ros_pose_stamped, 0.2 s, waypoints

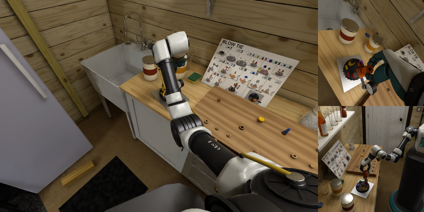R 612 -320 1124, 1 1 -100, 84 -54 0, 24, tips 15 26 124, 24 65 126, 6 65 125, -10 42 56, -22 41 51. Base. Head -21 48. Camera 66 -32 1548, 62 -24 -75, -36 -93 0
pose: {position: {x: 0.6122, y: -0.3202, z: 1.1239}, orientation: {x: -0.878, y: -0.479, z: -0.007, w: 0.001}}
gripper: {position: 0.0239}
thumb: {thumb_x: 0.0147, thumb_y: 0.0262, thumb_z: 0.1243}
index: {index_x: 0.0235, index_y: 0.0653, index_z: 0.1256}
middle: {middle_x: 0.0062, middle_y: 0.0649, middle_z: 0.1251}
ring: {ring_x: -0.0101, ring_y: 0.0424, ring_z: 0.0561}
little: {little_x: -0.0217, little_y: 0.0415, little_z: 0.0514}
base: {forward: 0.0000, left: 0.0000, turn_left: 0.000}
head: {pan: -0.367, tilt: 0.839}

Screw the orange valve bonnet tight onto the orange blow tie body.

pose: {position: {x: 0.6125, y: -0.3200, z: 1.1230}, orientation: {x: -0.969, y: -0.248, z: 0.000, w: 0.001}}
gripper: {position: 0.0091}
thumb: {thumb_x: 0.0166, thumb_y: 0.0433, thumb_z: 0.1195}
index: {index_x: 0.0230, index_y: 0.0562, index_z: 0.1230}
middle: {middle_x: 0.0056, middle_y: 0.0576, middle_z: 0.1224}
ring: {ring_x: -0.0103, ring_y: 0.0425, ring_z: 0.0560}
little: {little_x: -0.0210, little_y: 0.0406, little_z: 0.0522}
